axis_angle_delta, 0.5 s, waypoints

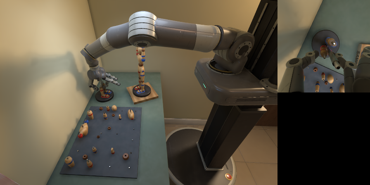R 739 -190 105, 4 -18 -98, -93 -38 3, 30, tips 0 -27 176, 30 122 159, 0 26 178, -30 124 157. Base. Camera 432 596 692, 4 -77 -63, -100 -2 -4

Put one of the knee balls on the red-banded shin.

position: -0.2 1.9 2.2; rotation: 0.34 -0.40 0.85 0.5; gripper: 3.0; thumb: 0.0 0.0 0.0; index: 0.0 0.3 -0.3; middle: 0.0 0.1 0.0; ring: 0.0 -0.1 0.0
base: 0.0 0.0 0.0
